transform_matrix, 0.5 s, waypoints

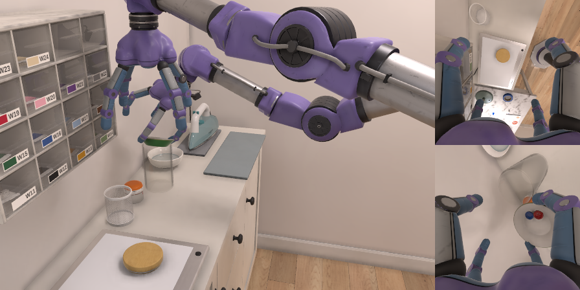R 904 -344 248, 59 3 -81, -23 97 -13, 144, tips 0 -81 179, 82 -2 179, -2 82 179, -81 0 179. L 735 -45 410, 0 0 -100, -46 -89 0, 195, tips 0 110 179, 110 0 179, 0 -110 179, -110 0 179. Camera 319 719 693, 29 -87 -39, -95 -32 0
right matrix: -0.773 -0.227 0.592 0.904 -0.260 0.965 0.031 -0.344 -0.578 -0.130 -0.805 0.248; gripper: 0.144; thumb: 0.000 -0.081 0.179; index: 0.082 -0.002 0.179; middle: -0.002 0.082 0.179; ring: -0.081 0.000 0.179
left matrix: 0.890 -0.456 0.003 0.735 -0.456 -0.890 -0.005 -0.045 0.005 0.003 -1.000 0.410; gripper: 0.195; thumb: 0.000 0.110 0.179; index: 0.110 0.000 0.179; middle: 0.000 -0.110 0.179; ring: -0.110 0.000 0.179

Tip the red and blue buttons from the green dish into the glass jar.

right matrix: -0.784 -0.202 0.587 0.911 -0.233 0.972 0.024 -0.350 -0.576 -0.118 -0.809 0.250; gripper: 0.129; index: 0.069 0.007 0.179; middle: 0.008 0.069 0.179
left matrix: 0.890 -0.456 0.002 0.735 -0.456 -0.890 -0.005 -0.045 0.004 0.004 -1.000 0.410
